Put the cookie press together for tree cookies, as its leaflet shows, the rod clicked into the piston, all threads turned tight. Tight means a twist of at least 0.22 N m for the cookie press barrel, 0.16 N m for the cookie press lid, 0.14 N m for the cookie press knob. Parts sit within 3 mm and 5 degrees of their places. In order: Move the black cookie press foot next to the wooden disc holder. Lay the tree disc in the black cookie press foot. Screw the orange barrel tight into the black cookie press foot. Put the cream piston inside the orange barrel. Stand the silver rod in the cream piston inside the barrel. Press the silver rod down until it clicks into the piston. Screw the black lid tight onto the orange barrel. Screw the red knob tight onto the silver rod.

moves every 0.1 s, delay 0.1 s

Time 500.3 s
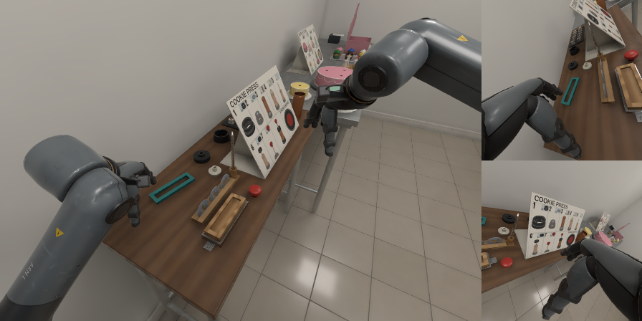C540 R550574363499600500490500600096t517487622i529606624m506607625r482607621e619544280 L444599333500600499510499400096t517513622i529394623m506393625r482393621e407611256 E494540

hold
R500498500 L500498500
R500493500e500493500 L500493500e500493500
R500487500e500486500 L500487500e500486499
R500481500e500481500 L500482499e500481499
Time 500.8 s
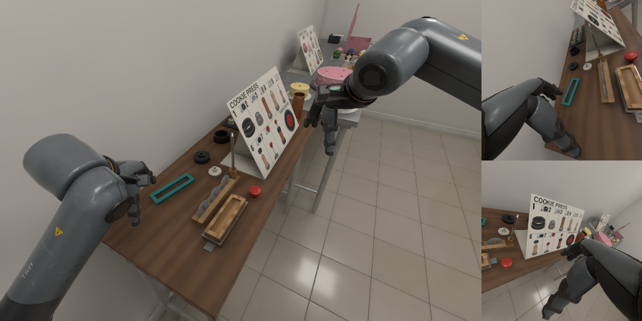C540 R550573363499600500490500600096t517487622i529606624m506607625r482607621e618545280 L444598333500600499510499400096t517513622i529394623m506393625r482393621e407612256 E494540

R500477499e500479500 L500477499e500479502
R500474499e499478501 L500473500e500478505
R500476500e500479501 L500476500e500479503
R500479500e500480500 L500480500e500480500
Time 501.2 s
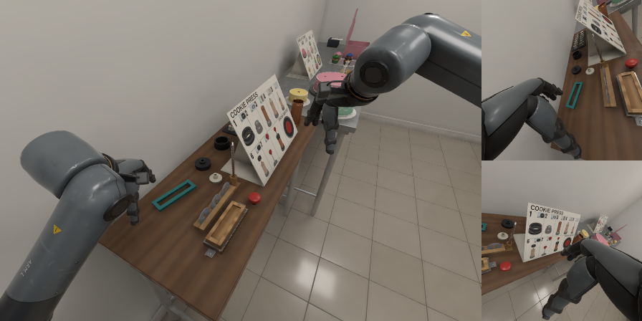C540 R551572363499600500490500600096t517487622i529606624m506607625r482607621e618545281 L444597333500600499510499400096t517513622i529394623m506393625r482393621e407611257 E494540

R500480500e500480500 L500480500e500480499
R500480500e500479500 L500479500e500479500
R500480500e500479500 L500479500e500479500
R500480500e500479500 L500480500e500480499
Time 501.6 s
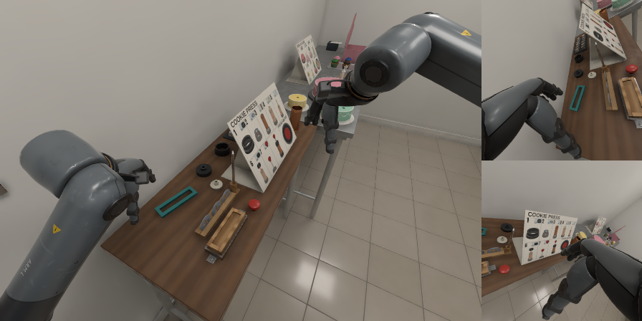C540 R550572363499600500490500600096t517487622i529606624m506607625r482607621e618545281 L444597333500600499510499400096t517513622i529394623m506393625r482393621e407611258 E494540

R500480500e500480500 L500481500e500480499
R500479499e500480500 L500480500e500480499
R500480499e500480500 L500480500e500479499
R500479500e500479500 L500479500e500479499
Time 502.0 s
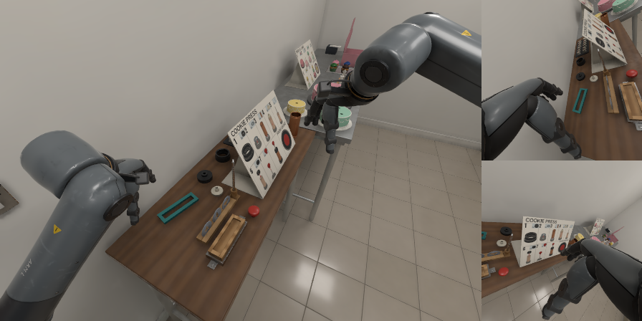C540 R551572363499600500490500600096t517487622i529606624m506607625r482607621e618545281 L444597333500600499510499400096t517513622i529394623m506393625r482393621e407612257 E494540

R500479500e500478500 L500479500e500479499
R500483500e500479499 L500483500e499480497
R500488500e501483499 L500489499e499484495
L500495499
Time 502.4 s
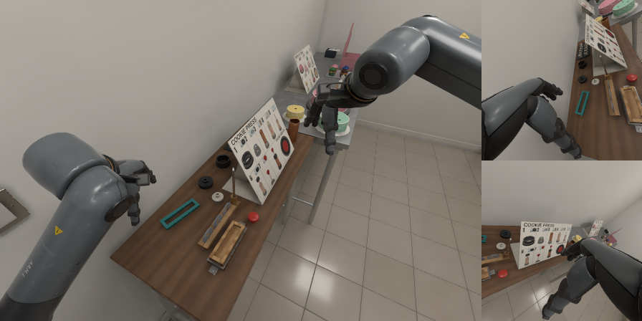C540 R551573363499600500490500600096t517487622i529606624m506607625r482607621e618545280 L444598333500600499510499400096t517513622i529394623m506393625r482393621e407612257 E494540

hold
hold
hold
hold
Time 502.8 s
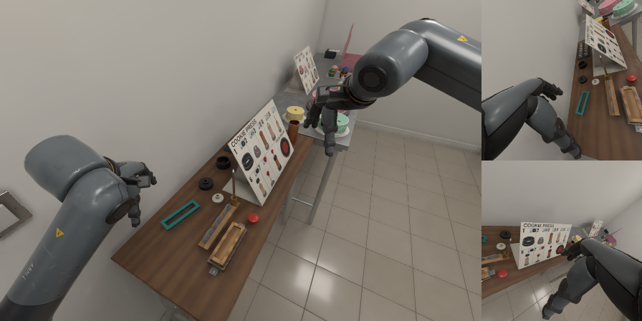C540 R551574363499600500490500600096t517487622i529606624m506607625r482607621e619544280 L445599333500600499510499400096t517513622i529394623m506393625r482393621e407611256 E494540

hold
B500500496
B500500487
B500500476
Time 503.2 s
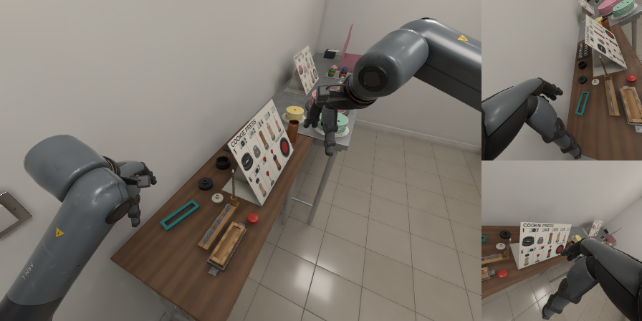C540 R551574363499600500490500600096t517487622i529606624m506607625r482607621e618544281 L445599333500600499510499400096t517513622i529394623m506393625r482393621e407611256 E494540

B500500465
R503500499 L502499500 B500500456
L502499500 B500500448
B500500441
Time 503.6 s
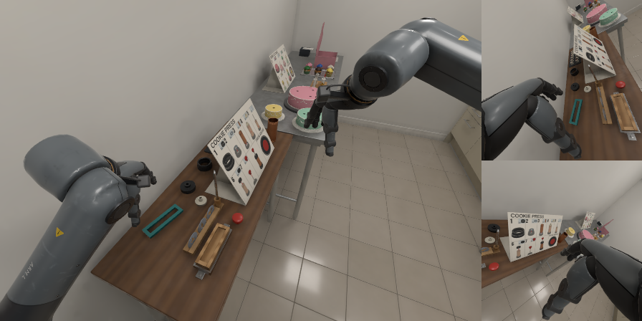C540 R551574363500600500490500600096t517487622i529606624m506607625r482607621e618544282 L445599333500600499510499400096t517513622i529394623m506393625r482393621e406611254 E494540

B500500435
L500500500 B500500430
B500500424
R501499499 B500500422
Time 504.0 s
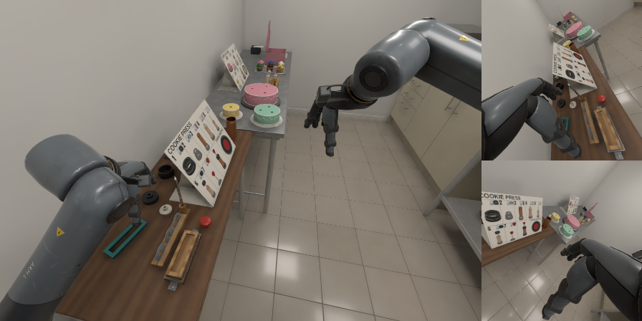C540 R551574363499600500490500600096t517487622i529606623m506607625r482607621e617544283 L445599333500600499510499400096t517513622i529394623m506393625r482393621e406611253 E494540

B500500420
R501500499 B500500419
B500500419
B500500422
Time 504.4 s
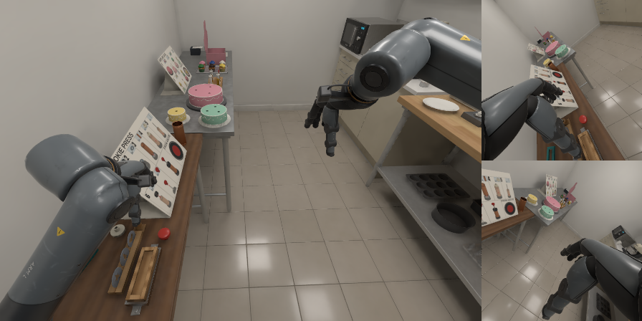C540 R551574362499600500490500600096t517487622i529606623m506607625r482607621e617544283 L445599333500600499510499400096t517513622i529394623m506393625r482393621e405611253 E494540

B500500426
B500500429
B500500436
R499499500 B500500443
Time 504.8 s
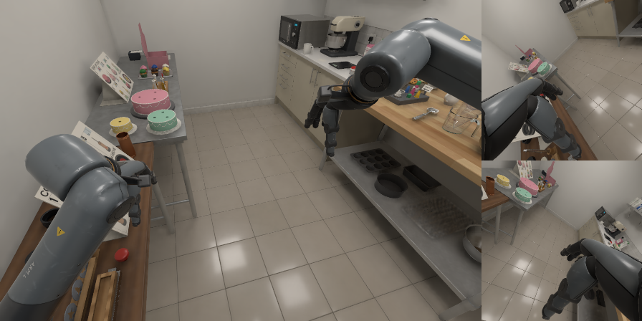C540 R551574362499600500490500600096t517487622i529606624m506607625r482607621e617544282 L445599333500600499510499400096t517513622i529394623m506393625r482393621e406611254 E494540

B500500451
B500500459
R498500500 B500500468
B500500478
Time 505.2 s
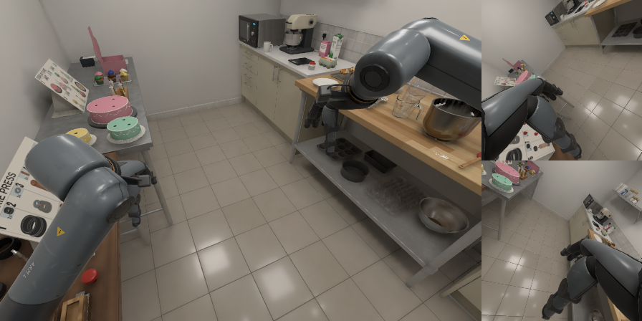C540 R551574363499600500490500600096t517487622i529606623m506607625r482607621e618544281 L445599333500600499510499400096t517513622i529394623m506393625r482393621e406611255 E494540

B500500488
R498499500 L498500499 B502500496
B510500501
B521500501
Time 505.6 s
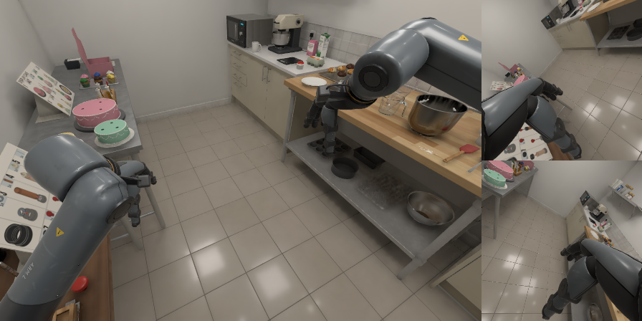C540 R550573363499600500490500599096t517487622i529606624m506607625r482607621e618544280 L444598333500600499510499400096t517513622i529394623m506393625r482393621e406611256 E494540

B532500501
B543500500
B551500500
R500502504 B558500500
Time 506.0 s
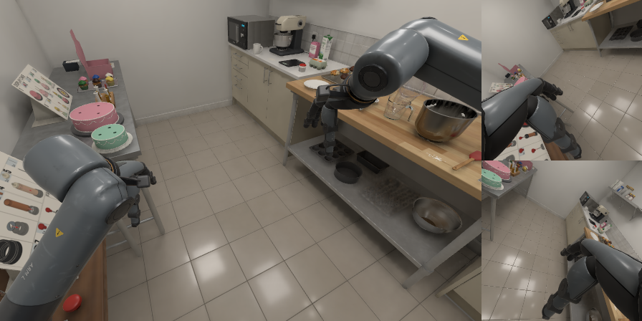C540 R550573363499600500490499600096t517487622i529606623m506607625r482607621e619544278 L444598333500600499510499400096t517513622i529394623m506393625r482393621e407611254 E494540

B561500500
B563500500
B562500500
B560500500
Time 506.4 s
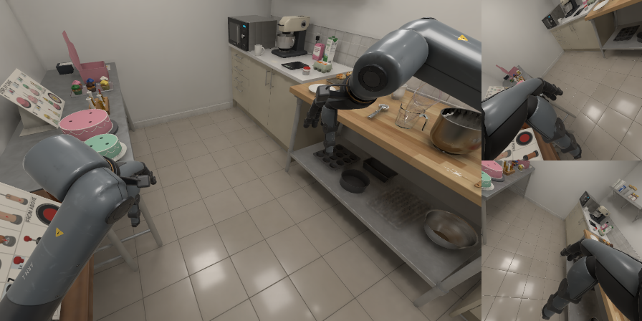C540 R551574363499600500490500600096t517487622i529606623m506607625r482607621e619544277 L444599333500600499510499400096t517513622i529394623m506393625r482393621e407611253 E494540

B554500500
B548500500
B539500500
B528500500
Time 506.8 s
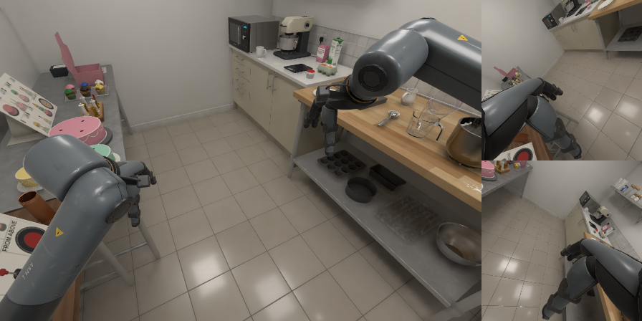C540 R550574363499600500490500600096t517487622i529606623m506607625r482607621e619544277 L444599332500600499510499400096t517513622i529394623m506393625r482393621e407611253 E494540

B516500500
B506500501
B502500506
B503500514
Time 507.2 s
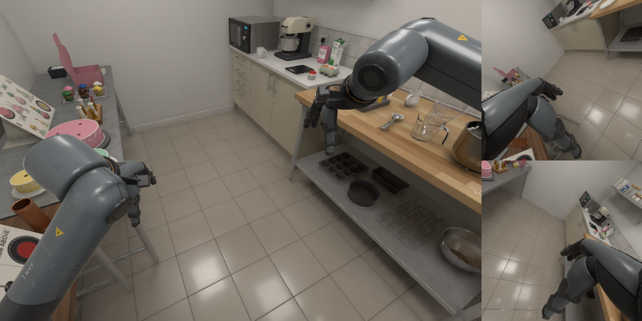C540 R550574363499600500490500600096t517487622i529606623m506607625r482607621e619544280 L444599332500600499510499400096t517513622i529394623m506393625r482393621e407611256 E494540

B506500524
L498502503 B508500533
R497502504 L497502504 B510500542
B513501549
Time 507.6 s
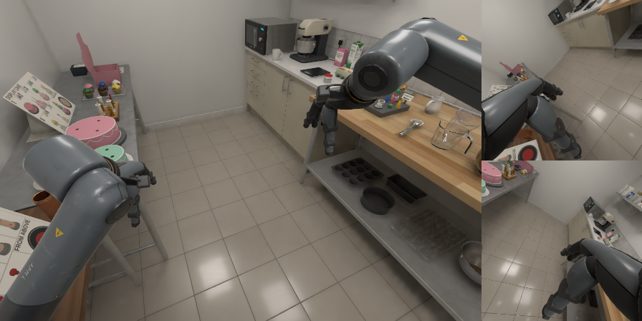C540 R550574363499600500490500600096t517487622i529606623m506607625r482607621e619544278 L444599333500600499510499400096t517513622i529394623m506393625r482393621e407611257 E494540

B515501555
L499500498 B515501560
R499500500 L499500499 B517501566
R499500501 B519501572
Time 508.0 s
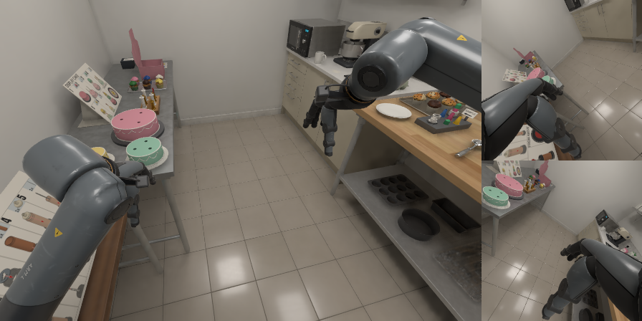C540 R550574363499600500490500600096t517487622i529606623m506607625r482607621e620544277 L444599332500600499510499400096t517513622i529394623m506393625r482393621e407611258 E494540

B520502576
R498500501 B520502579
B520502580
B521502581
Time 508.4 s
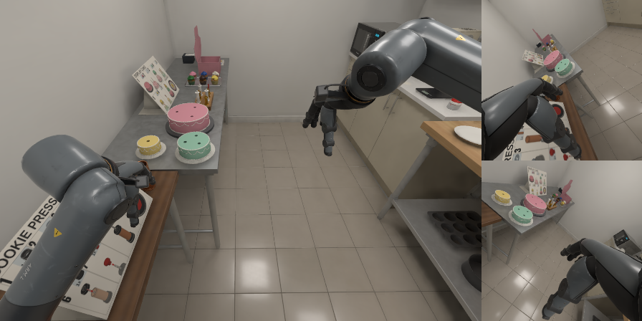C540 R550574363499600500490500600096t517487622i529606623m506607625r482607621e620544276 L444599332500600499510499400096t517513622i529394623m506393625r482393621e408611257 E494540

B521502582
B521502581
B520502578
B520502576
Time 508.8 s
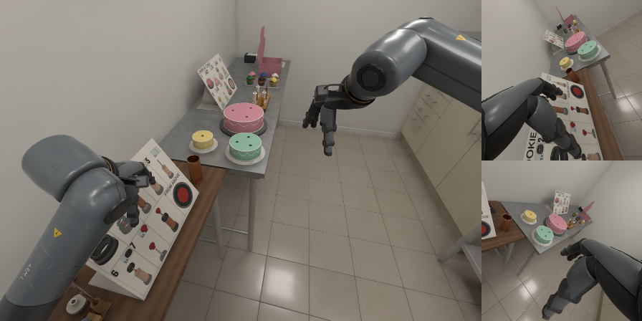C540 R550574363499600500490500600096t517487622i529606623m506607625r482607621e620544276 L444599332500600499510499400096t517513622i529394623m506393625r482393621e408611257 E494540

B519502572
B518502568
B516502561
B514501555
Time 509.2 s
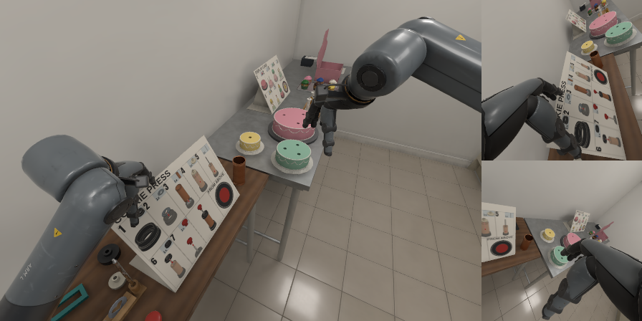C540 R550574363499600500490500600096t517487622i529606623m506607625r482607621e620544277 L444599332500600499510499400096t517513622i529394623m506393625r482393621e408611257 E494540

B513501549
B511501542
R501500499 B509501535
R502500499 L501500500 B506501526
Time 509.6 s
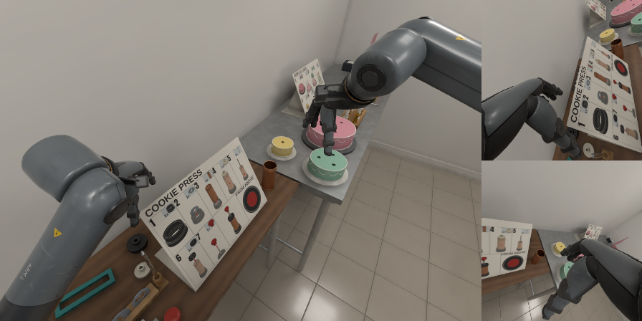C540 R550574363499600500490500600096t517487622i529606623m506607625r482607621e619544279 L444599332500600499510499400096t517513622i529394623m506393625r482393621e407611256 E494540

B504501518
B502501510
R502499498 L502499499
hold
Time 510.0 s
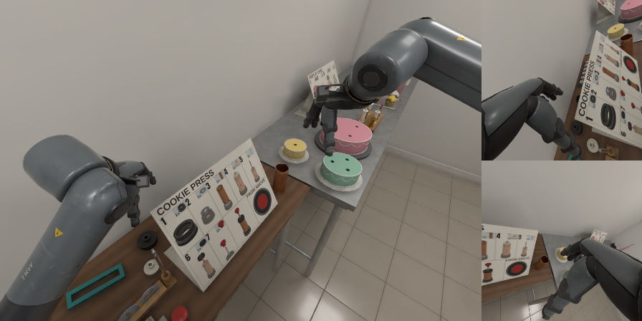C540 R550574363499600500490500600096t517487622i529606623m506607625r482607621e619544280 L444599333500600499510499400096t517513622i529394623m506393625r482393621e407611256 E494540

hold
hold
hold
E504509
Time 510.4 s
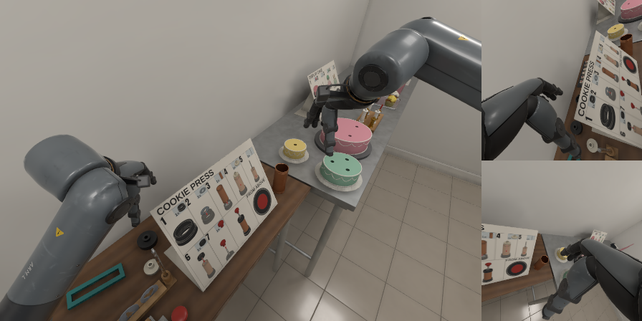C540 R550573363499600500490500600096t517487622i529606623m506607625r482607621e619544280 L444599333500600499510499400096t517513622i529394623m506393625r482393621e407611256 E494540

E513529
E521548
E523551
hold
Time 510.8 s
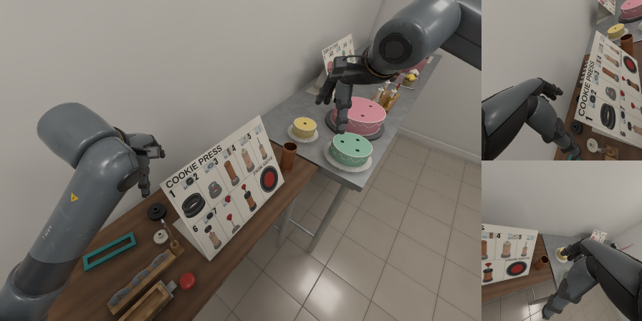C547 R558571361499600500496500600096t517487622i529606623m506607625r482607621e621541275 L450596337500600499504499400096t517513622i529394623m506393625r482393621e408608263 E498548

hold
L501500500
hold
R501500499
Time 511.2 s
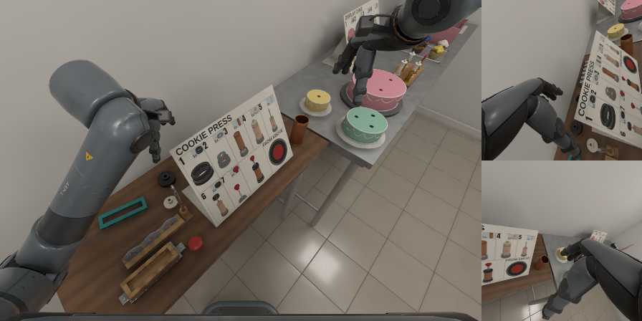C553 R563570360499600500500500600096t517487622i529606623m506607625r482607621e623540271 L455595340500600499500499400096t517513622i529394623m506393625r482393621e410607268 E500553

hold
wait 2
Lr500504501
Lr502523500
Lr505557482
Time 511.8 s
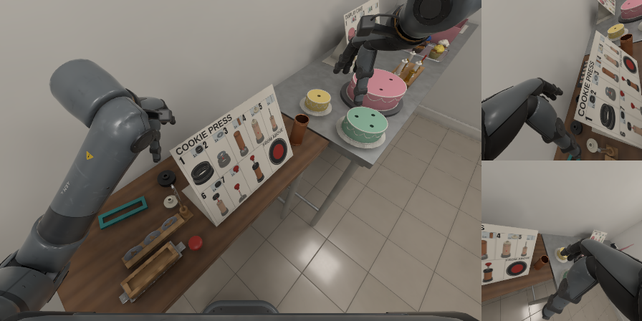C553 R563569360499600500500500600096t517487622i529606623m506607625r482607621e623540271 L455595340500600499500499400096t517513622i529394623m506393625r482394621e410607268 E500553

Lr504559456
Lr502538451
hold
hold
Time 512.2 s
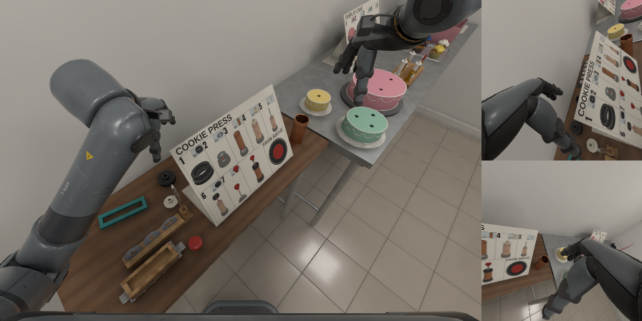C553 R563570360499600500500500600096t517487622i529606623m506607625r482607621e623540271 L455595340500600499500499400096t517513622i529394623m506393625r487459582e410607268 E500553

Lr500500494
hold
Rr500497501
Rr502477499 Lr500500499
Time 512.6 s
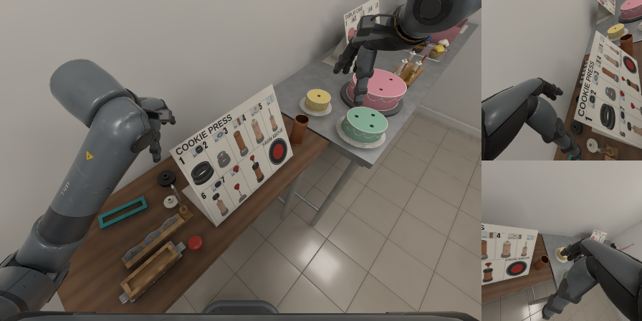C553 R563570360499600500500500600096t517487622i529606623m506607625r482607621e623540271 L455595340500600499500499400096t517513622i529394623m506393625r487460568e410607268 E500553

Rr505443481
Rr504441456
Rr502462451
hold
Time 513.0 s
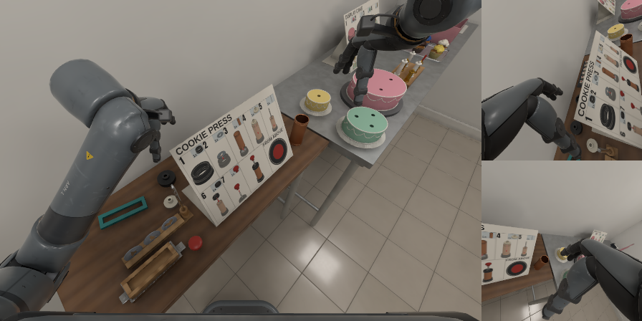C553 R563570360499600500500500600096t517487622i529606623m506607625r487551602e623540271 L455595340500600499500499400096t517513622i529394623m506393625r487460567e410607268 E500553

hold
Rr500500495
Rr500501496 L500501503500502500500t500496501i500503501m500504500
L501503513500507502500t500495501i500504501m500505500
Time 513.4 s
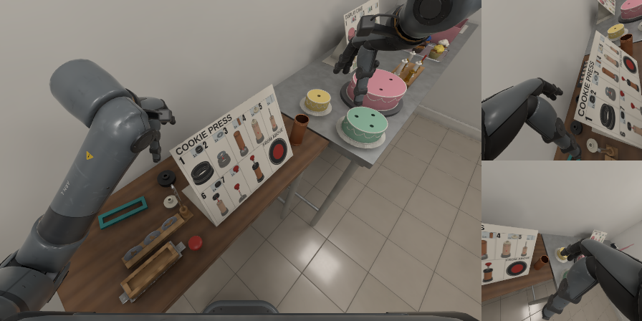C553 R563570360499600500500500600096t517487622i529606623m506607625r487540570e623540271 L455595340500600499500499400096t517513622i529394623m506393625r487460567e410607268 E500553

L503502525500513503500i500504501m500505500
R500500501 L505497538501520504500t500498501
L506494546502524505500i500501500
L507498548502526505500
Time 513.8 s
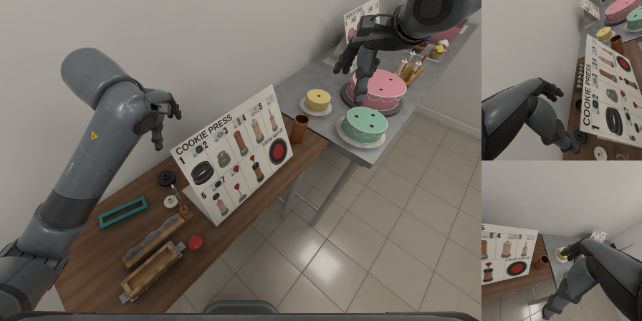C553 R563569360499600500500500600096t517487622i529606623m506607625r487540567e623540271 L456595351496600500481499402093t517508623i529399625m506398625r487460567e409603274 E500553

L507507547503526505500
L506519542504526505500
L504530536504526504500
L503538530505526503500
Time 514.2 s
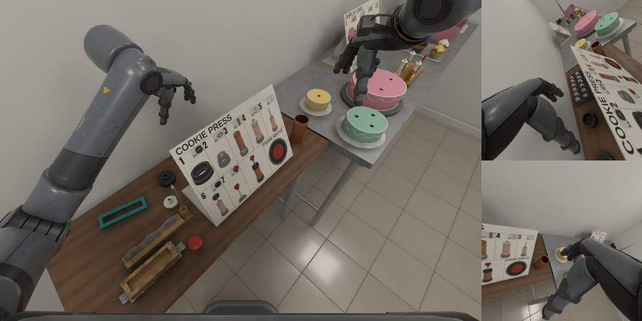C553 R563570360499600500500500600096t517487622i529606623m506607625r487540567e623540271 L458598371489599506445498416092t517508624i529399625m506399625r487460567e410596284 E500553

R499500500 L502542526505526503500
L502546521505527503500
L502548516505526503500
L502550509505523502500
